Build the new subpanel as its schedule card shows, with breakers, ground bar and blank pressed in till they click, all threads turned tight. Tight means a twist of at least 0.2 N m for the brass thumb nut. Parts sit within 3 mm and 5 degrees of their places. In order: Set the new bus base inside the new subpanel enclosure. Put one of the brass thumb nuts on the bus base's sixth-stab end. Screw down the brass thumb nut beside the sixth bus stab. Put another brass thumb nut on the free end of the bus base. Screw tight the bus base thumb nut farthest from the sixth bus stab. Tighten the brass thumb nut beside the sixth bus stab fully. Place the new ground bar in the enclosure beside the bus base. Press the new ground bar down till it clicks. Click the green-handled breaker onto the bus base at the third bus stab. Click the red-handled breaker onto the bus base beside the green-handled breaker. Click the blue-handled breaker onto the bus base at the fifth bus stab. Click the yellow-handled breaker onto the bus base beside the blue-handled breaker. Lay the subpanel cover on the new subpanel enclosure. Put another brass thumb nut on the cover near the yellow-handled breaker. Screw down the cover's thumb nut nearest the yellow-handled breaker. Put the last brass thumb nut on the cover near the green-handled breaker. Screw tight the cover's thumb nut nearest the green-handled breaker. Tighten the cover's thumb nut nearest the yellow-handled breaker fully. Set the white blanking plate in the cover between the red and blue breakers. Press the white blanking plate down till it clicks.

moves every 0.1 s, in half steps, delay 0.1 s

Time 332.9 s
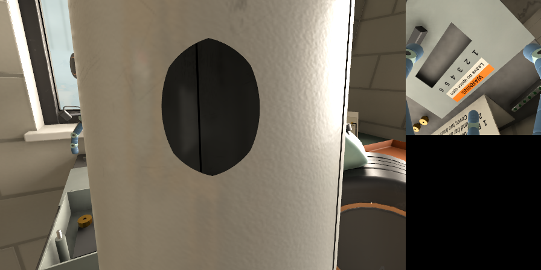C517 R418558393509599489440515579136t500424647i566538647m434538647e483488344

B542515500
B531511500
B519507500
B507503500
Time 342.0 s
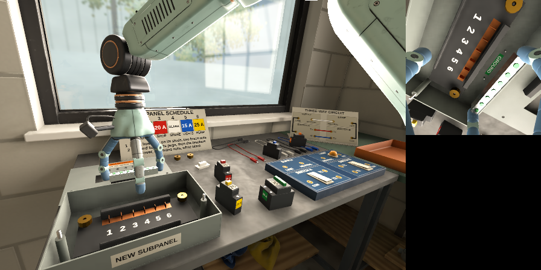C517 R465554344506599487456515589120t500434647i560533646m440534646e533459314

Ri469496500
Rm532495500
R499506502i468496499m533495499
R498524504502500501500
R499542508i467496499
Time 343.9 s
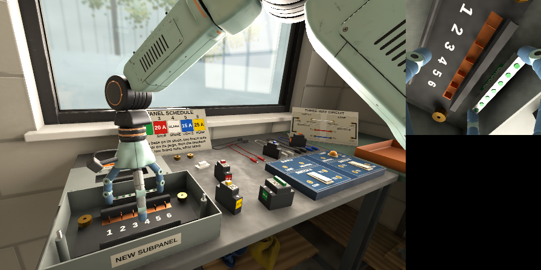C517 R465573346506599488456513589119t500434647i560534646m440534646e527465318

Ri460494498
R500502500
Ri459494498m541493498
Rm541493497
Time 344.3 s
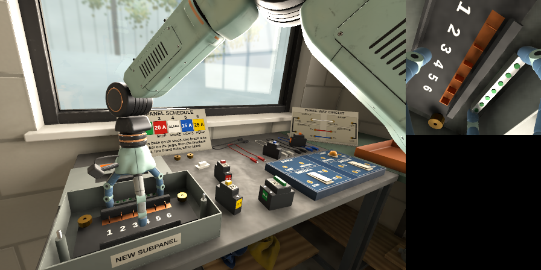C517 R465575346506599488456513589119t500434647i560534646m440534646e526466319

Rt500492500i465499502m535497502
Rt500488499i469501504m532500504
Ri470502505m530501505
Rt500495500i472502504m529501504
Ri473502503m527501503
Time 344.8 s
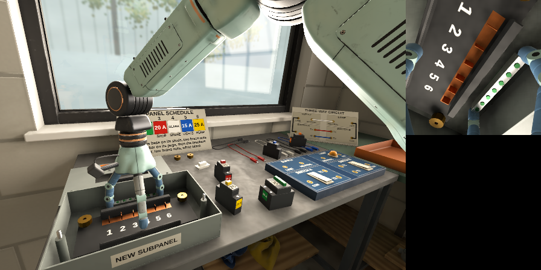C517 R465575346505599489456513589129t500423646i560536649m440536649e527466318

Ri475502502m526502502
Ri476503502m524502502
Ri478503502m523503502
Ri479503502m521503502
Ri481503501m520503502
Ri482504501m518503502
Ri484504501m517504502
Ri486504501m515504501
Ri487504501m514504501
Ri489505500m513504500
Ri490505500m511504500
R498502504i491505500m510504500
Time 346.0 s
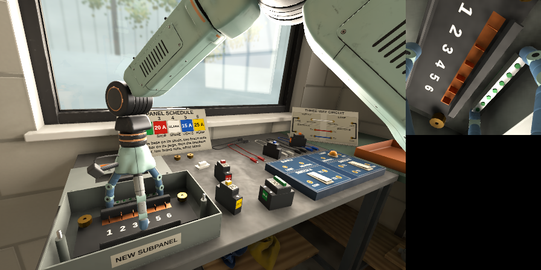C517 R465575346505599489456513589131t500422647i561538649m440538649e527466318

R498500504i493505500m508504501
Ri494504500m507504501
R498500504i495504500m505504500
Ri496504500m504504500
Ri497504500m503504500
Ri498503500m502504500
Ri499503500m501503500
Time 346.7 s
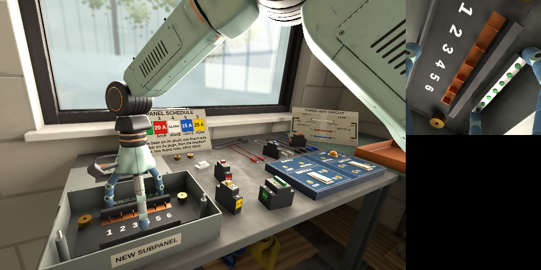C517 R465575346506599488456513589134t500422647i562540648m439540648e527466318

Ri500503499m501503499
Rm496498499
Ri503498499m494496499
Ri505496500m494496500
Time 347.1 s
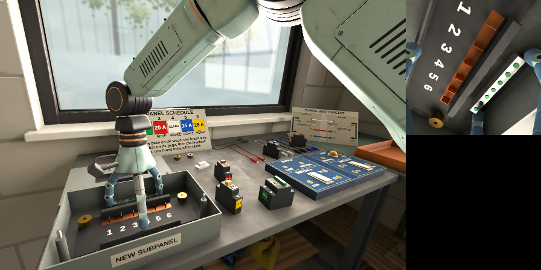C517 R465575346506599488456513589136t500422647i561544647m439543647e527466318

Ri505496500m496498500
hold
hold
hold
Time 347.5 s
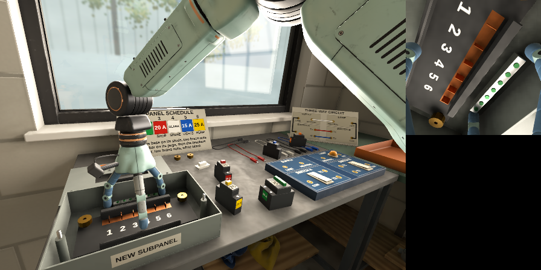C517 R465575346506599488456513589140t500422647i567539647m433540647e527466318

R500470500
R500442500
R500430500
R500436500
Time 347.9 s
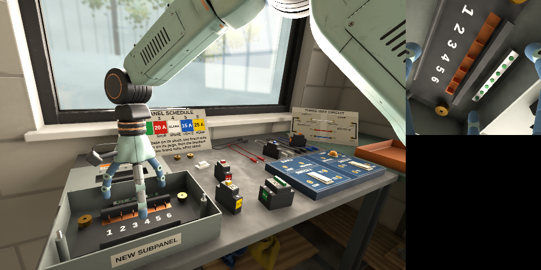C517 R465566346505599488456513589140t500422647i567539647m432540647e529463317

R500462500
hold
R500500500
hold
Rt500501500m500499500
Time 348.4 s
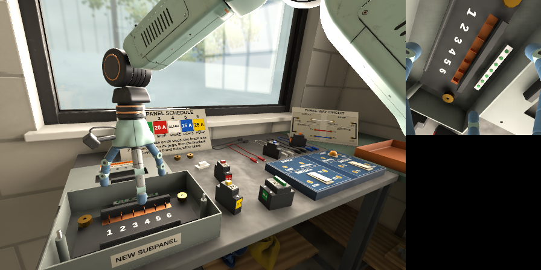C517 R465560346506599488456513589140t500422647i567539647m432540647e531461316

Rt500512504i494496503m507495503
Rt500542509i479490508m521487508
Rt500570504i457479509m537478509
Rt500586486i454478506m542475505
Rt500568477i469485502m535479501
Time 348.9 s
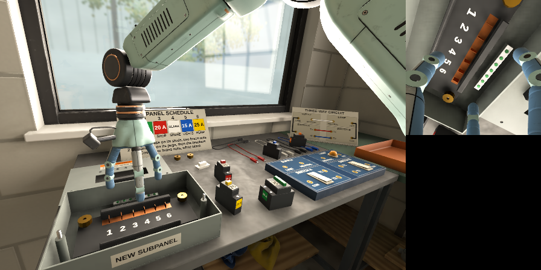C517 R465560346506599488456513589085t500462656i548530654m450528654e531461316

Rt500542477m520488499
Rt500511492i492495499m505497500
Rt500499501i493495496m503499497
Rt500490507i493493485m506497486
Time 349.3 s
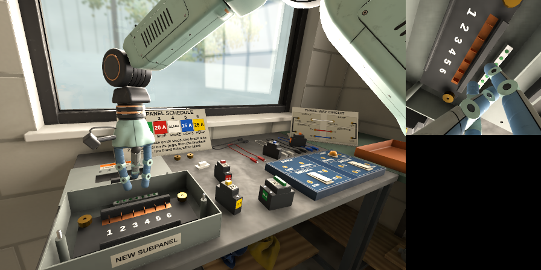C517 R465560346506599488456513589033t500530633i518515656m482509656e531461316

Rt500481510i498495467m507497466
Rt500474511i503498459m498502458
Rt500483506i508503471m492505469
Rt500485507
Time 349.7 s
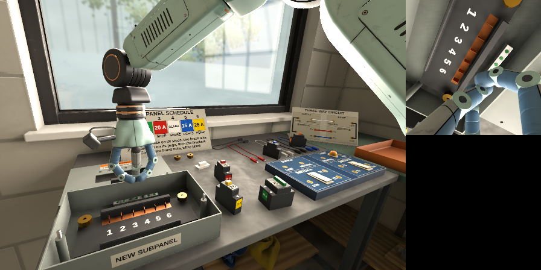C517 R465560346506599488456513589015t500520639i512505628m488504628e531461316

Rt500492503i503503493
Rt500495501m499501498
R500500500500498500500i501501497
R499502502503484503500
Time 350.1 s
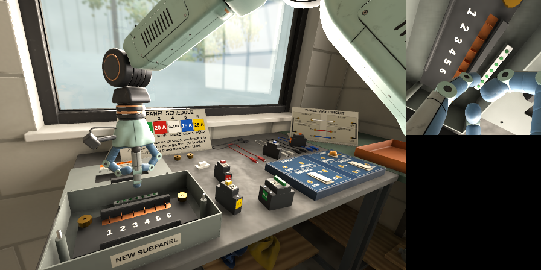C517 R465560346506599488456513589010t500501647i516509610m484509609e531461316

R499504502504466506500
R501504503508448508500
R500506504511434509500
R500508504511428509500
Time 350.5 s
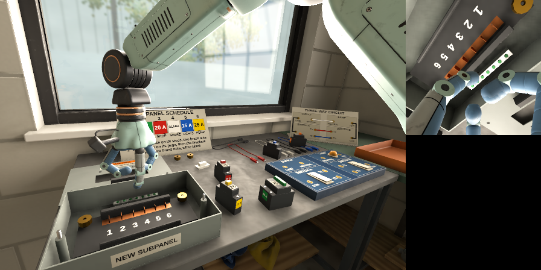C517 R465560347504600493436508576009t500500647i516510608m484509609e532460315

R500508504511426509500
R498508504513426506500
R498508504514426504500
R500508504514426502500
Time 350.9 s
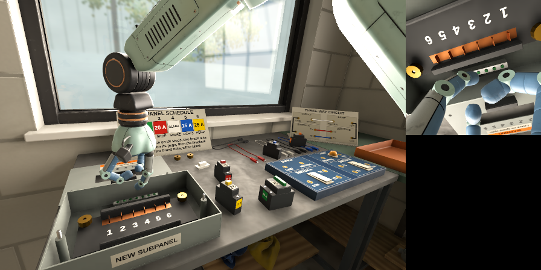C517 R465562348499600502405499531009t500500647i516510608m484509609e534457313

R499508506517426501500
R500508504518426499500
R500508504517426497500
R500508504518428495500
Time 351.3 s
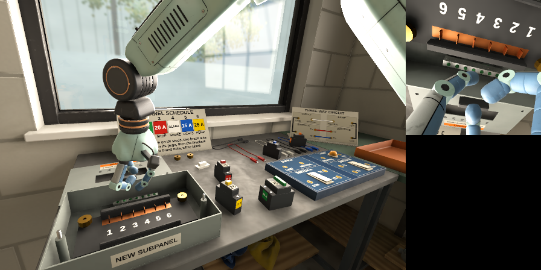C517 R464564349495599513403498476009t500500647i516510608m484509609e535455311

R498508505520428494500
R498508504521428492500
R500508504520428489500
R500508504521428487500
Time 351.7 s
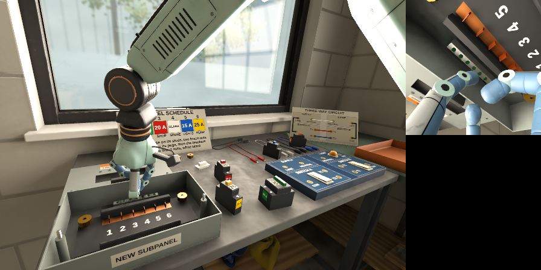C517 R464566350490597523430509429009t500500647i516510608m484509609e536454309

R500508504524430486500
R498508504524430485500
R500510504524432485500
R499510506524432480500
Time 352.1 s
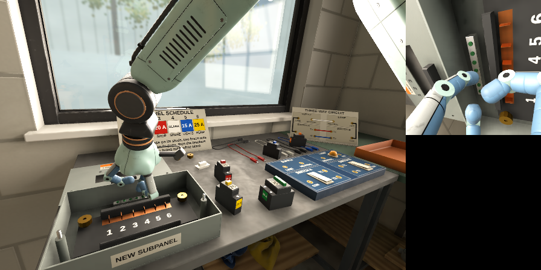C517 R464567352485594532478528407009t500500647i516510608m484509609e537454308

R499510506524436480500
R498518504523444482500
R499524502520454485500
R499530502511474490500
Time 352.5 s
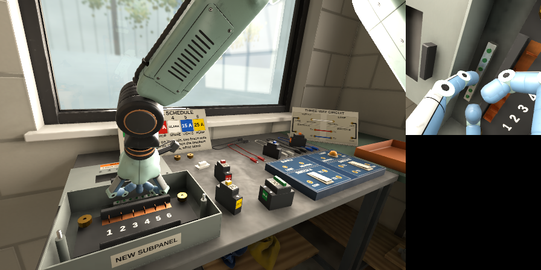C517 R463570353481590540527544415009t500500647i516510608m484509609e536454308

R501530503
R502534501500500500500
R502542501
R502544501
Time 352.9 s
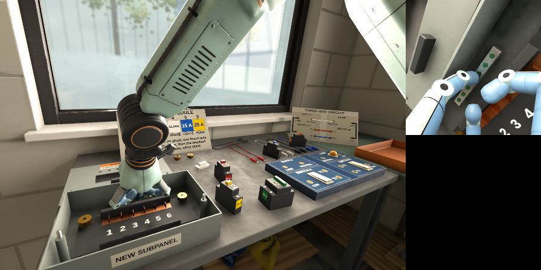C517 R463573353478588543539548422010t500499646i516510608m484509609e534455308

hold
Rt500501501
Rt500501502
R500538504
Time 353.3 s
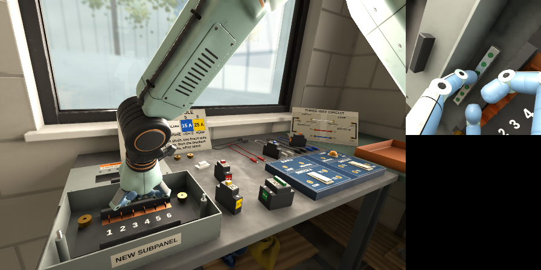C517 R463573352478587544539549422011t500497646i516510608m484509609e534455308

R500518504
R500492504t500503501
R502460501t500505499
R505430494t500503499
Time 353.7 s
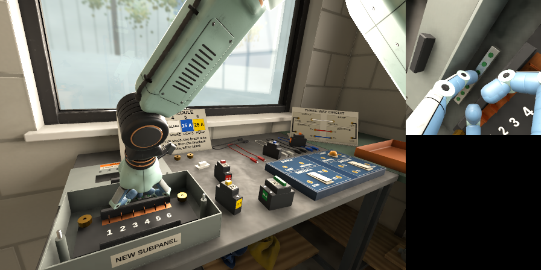C517 R463572353479588543539547421010t500499648i516510608m484509609e535455308

R508432486t500501499
R506450487t500499499
R501474494
Rt500499500
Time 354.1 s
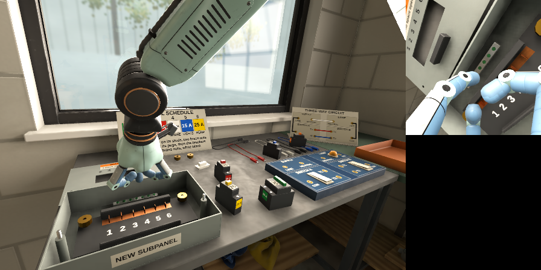C517 R465559350479588542539547421009t500501646i516510608m484509609e543449304

hold
hold
Rt500496502i501500504m499501504
Rt500479507i509505522m491505521
Rt500448507i529517537m471517536
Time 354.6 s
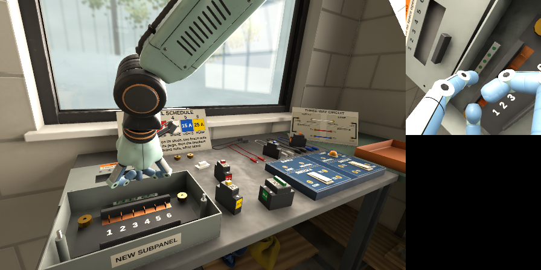C517 R465558350480588542539547421012t500497648i517510611m483510611e543449304

Rt500431499i543525532m457525532
Ri544526516m456525516
hold
Rt500486496
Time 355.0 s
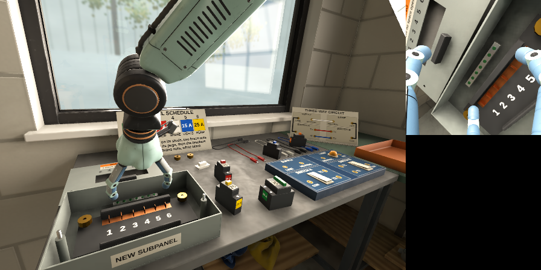C517 R465559350480588542539547421129t500428650i563537648m437537648e543449304

Rt500492497i504502499m496503499
hold
R510490502498508505500
R527472503492524512500
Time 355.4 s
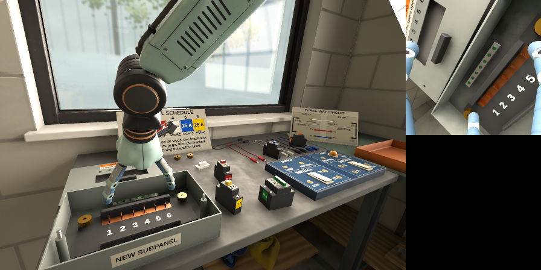C517 R465558350479588542538547420142t500419647i570541647m429541647e543449304

R547468503486540522500t500512500i490494500m510494500
R564480504482556531500t500513500
R574492507479564532500t500511500i492495499m509494499
R576498506476568533500t500507500i492495499m508495499
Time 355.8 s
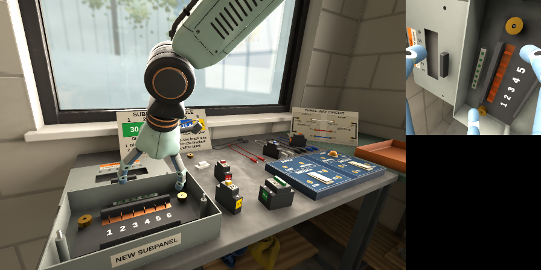C517 R476553351477589540500541409125t500430647i561536647m439536647e553444302

R576498506475568532500t500505500i491495500m509494500
R576498506474568530500t500505500i490494500m510494500
R578498506474568530500t500505500i490494500m511494500
R576498506473568527500t500507500i490494500m510494500
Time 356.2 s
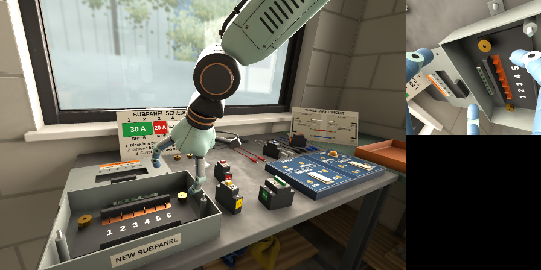C517 R493553353474590535446517417104t500437647i551529647m450529647e565440298

R574498507472568523500t500508500i490494500m510494500
R574498507471570520500t500508500i490494500m509495500
R576498507470572517500t500508500i496498500m504498500
R576498506469572515500t500508500i496498500m504498500
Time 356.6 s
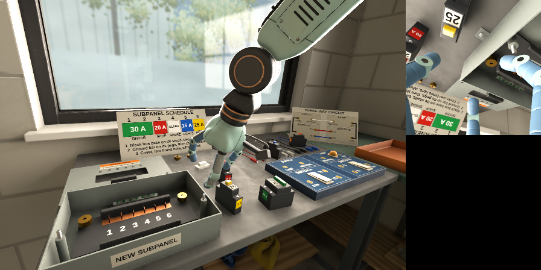C517 R509552354475592530411490456080t500446647i539522647m461522647e574438292

R574498507471572511500t500509500m502499500
R574500507472572509500t500502499i495497499m505497499
R576500507472574505500t500509499i486492497m514492497
R576498507471574500500t500504499i496498499m504498499
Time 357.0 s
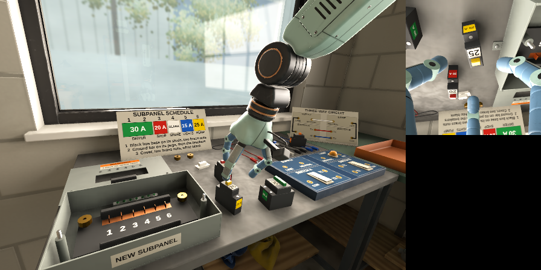C517 R526552355480596521403477512068t500454646i535520646m465520646e577437286

R574498507475574498500t500503500i504502501m496502501
R574498507476574496500
R574498507477576492500
R573500508478576490500
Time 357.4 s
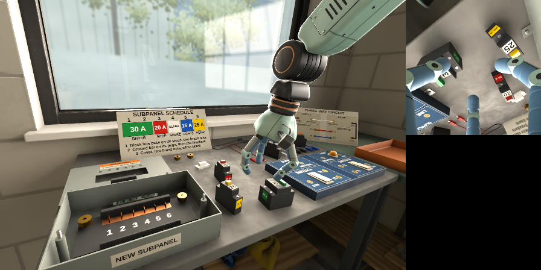C517 R543551356490599510426485566066t500458646i535520647m465520646e576437285

R567500508483568490500
R554498507487556490500
R536498503492538492500
R517500501
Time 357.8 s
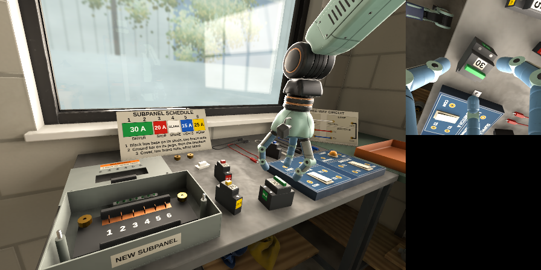C517 R556551357499600501465499594067t500458646i536521647m464521647e574437287

hold
R500500500501500498500
hold
hold
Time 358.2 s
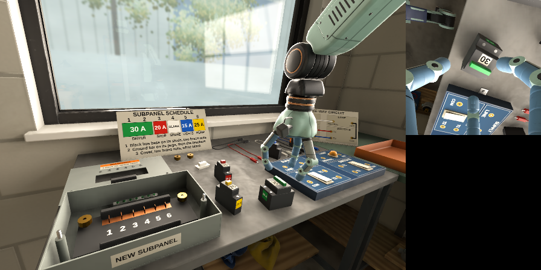C517 R558551357500600501469499595067t500458646i536521647m464521647e573437288

R498532499
R499560497
R499566497
R498556499
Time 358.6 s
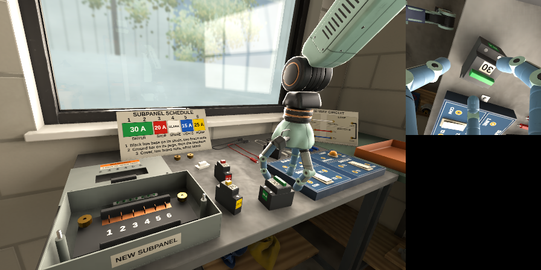C517 R557559357500600501468500595067t500458646i536521647m464521647e572438292

R500534500
hold
hold
Rt500505500i495497500m505497500
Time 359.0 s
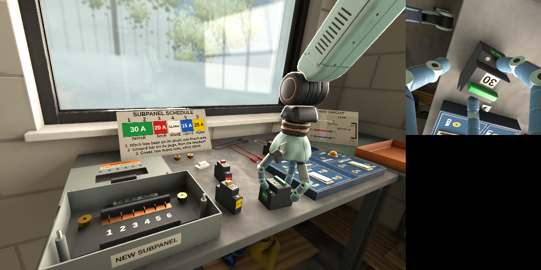C517 R557565357500600501468499595067t500458646i536521647m464521647e571439298

Rt500511500i490494500m510494500
Rt500511500i489494500m511494500
Rt500510500i490494500m510495500
Rt500502499i495497498m506497498
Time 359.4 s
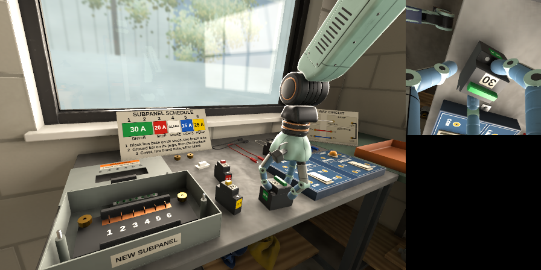C517 R557565357500600501468499595050t500469646i530517647m470517647e571439298

Rt500507497i485492494m515492494
Rt500513494i476488488m524487488
Rt500514493i474488487m526487487
Rt500509496
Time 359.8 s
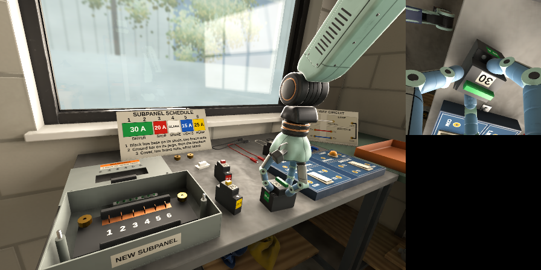C517 R557566357500600501468499595038t500479643i528511645m472510645e571439298

Rt500507497i475492489m525492489
R500496500
R500482500
R500464500
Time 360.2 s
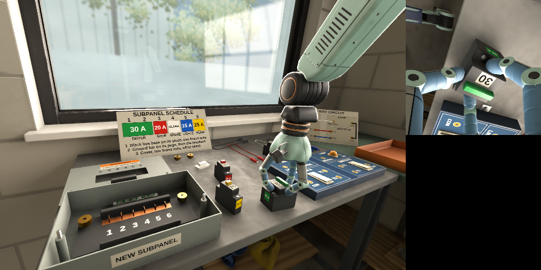C517 R557565357500600501468499595037t500479642i528510645m472510645e571439298

R500448500
R500444500
R500464500t500506497
R500486500m526493489
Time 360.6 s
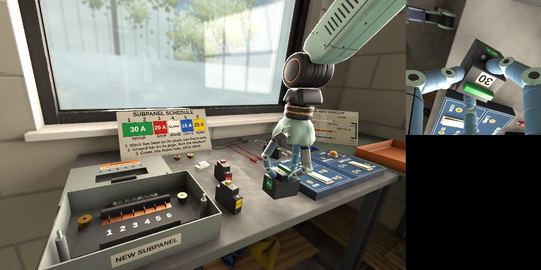C517 R557555357500600501468499595037t500479642i528510645m472510645e573438291

hold
hold
R494464499500496500500t500506498
R482434496500492500500
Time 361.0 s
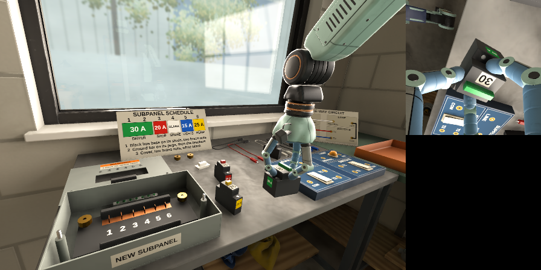C517 R557554357500600500468500595037t500479642i528510645m472510645e573438289

R446440484500472500500
R408462474499452502500
R386480471499442502500
R380492470499440502500
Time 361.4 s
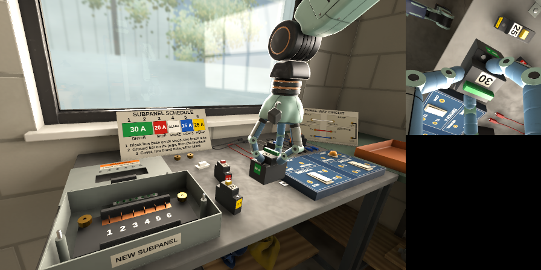C517 R543542353500600501445499584038t500479642i528510645m472510645e576437284

R378498470499440502500
R377498467499438502500i475493489
R379500468498438504500
R379500468498438504500
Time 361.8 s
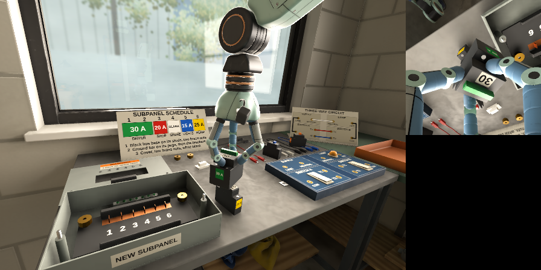C517 R516542347500600501414500551038t500479642i528510645m472510645e574438292

R376500469498438504500m526494488
R378498470500438504500
R380498469500440504500
R380500469501440503500i474493489
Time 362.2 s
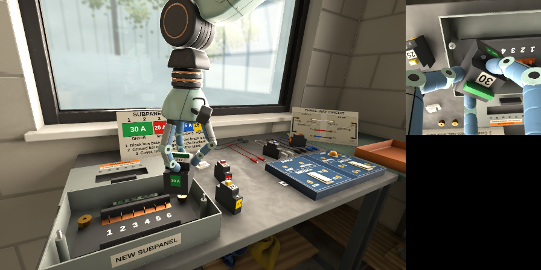C517 R490541340499600500400499507037t500479642i528510645m472510645e562441300

R378500470499438502500
R384506470498442504500
R412530476500456504500
R447556485501472503500
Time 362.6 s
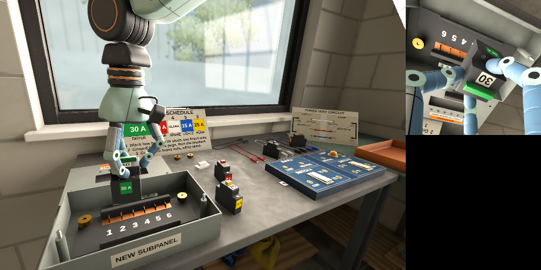C517 R465542333498600499407498464037t500479642i528511645m472510645e545448304

R476564494
R494558499
R502534501499500502500
R502510501
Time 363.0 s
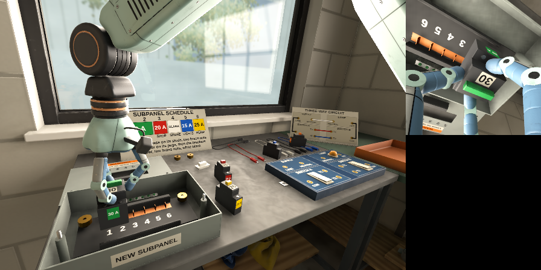C517 R460555332498600499410498457037t500479642i528510645m472510645e536454306

hold
hold
R500514500i474494489
R500530500m526494489
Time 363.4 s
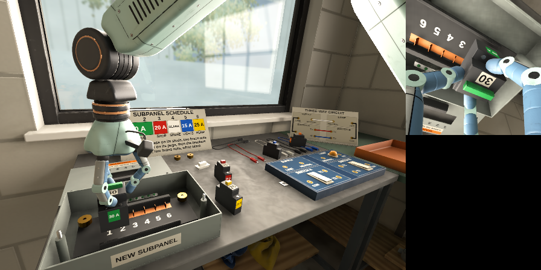C517 R460556332497600499410497456037t500479642i528510645m472510645e536454307

R500534500
R500532500
R502530501
R500528500
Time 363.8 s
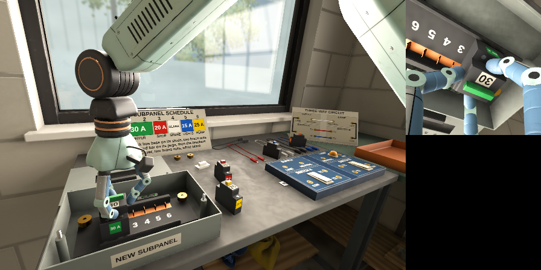C517 R460563332497600499410497457037t500479642i528511645m472510645e533456308

R500538500t500506497i475491489m524492489
R502546501501500498500i475492490
R502548501
Ri476492493m524492492
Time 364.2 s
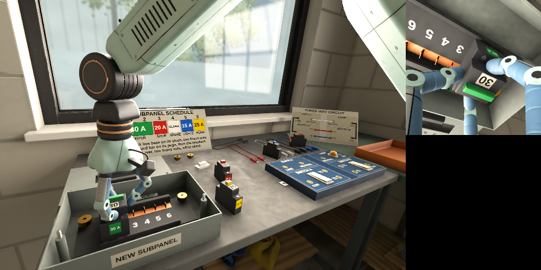C517 R460564332495600499410495457037t500479641i529510642m472510643e533456308

hold
hold
R502530501
R502514501
R502500501
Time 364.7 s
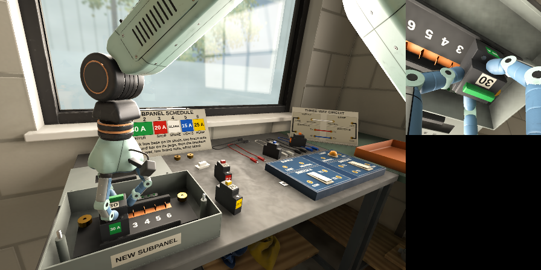C517 R460564332495600499410495457037t500479641i529510642m473510643e533456308

R502490501i476492492m524492491
R502490501i475492490
Rt500507497
hold
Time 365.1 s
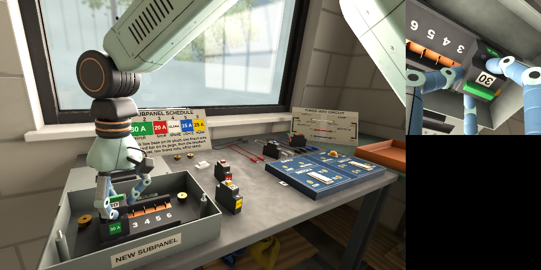C517 R460563332497600499410497457038t500479642i529510645m473510645e533456308

Rm525492489
R502494501t500505498i481493493m519493493
R502498501t500502499i493498498m507498498
R502500501t500499500i501501500m499501500
R502502501t500497500i503502500m497502500
R500498500t500495500i504502500m496502500
R500482500t500482503i512510501m488510501
